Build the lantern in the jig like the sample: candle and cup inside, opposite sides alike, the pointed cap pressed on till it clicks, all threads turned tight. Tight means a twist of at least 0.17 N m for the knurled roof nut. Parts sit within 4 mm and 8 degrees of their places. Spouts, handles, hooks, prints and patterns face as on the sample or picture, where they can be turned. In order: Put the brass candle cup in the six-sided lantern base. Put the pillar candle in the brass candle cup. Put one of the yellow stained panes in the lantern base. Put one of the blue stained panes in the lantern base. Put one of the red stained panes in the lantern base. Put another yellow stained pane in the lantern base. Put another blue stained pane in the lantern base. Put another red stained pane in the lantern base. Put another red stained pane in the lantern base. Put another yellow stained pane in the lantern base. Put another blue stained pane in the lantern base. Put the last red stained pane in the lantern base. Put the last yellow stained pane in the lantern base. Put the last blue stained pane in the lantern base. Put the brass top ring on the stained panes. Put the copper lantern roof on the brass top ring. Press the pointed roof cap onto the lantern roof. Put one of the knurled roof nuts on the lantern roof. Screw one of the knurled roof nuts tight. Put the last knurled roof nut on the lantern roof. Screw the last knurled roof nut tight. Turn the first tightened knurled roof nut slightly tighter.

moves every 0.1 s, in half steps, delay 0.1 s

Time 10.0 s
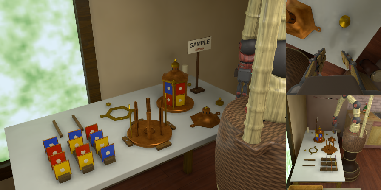C525 R612645534500600499550501587059e610477501

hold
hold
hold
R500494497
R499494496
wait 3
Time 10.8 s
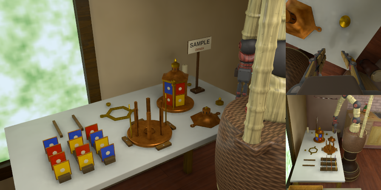C525 R612645534500600500550501587059e610477500

R506486501502496499500
R519476506502490499500
R545470516500482500500
R570474527500476500500
R585488534500474500500
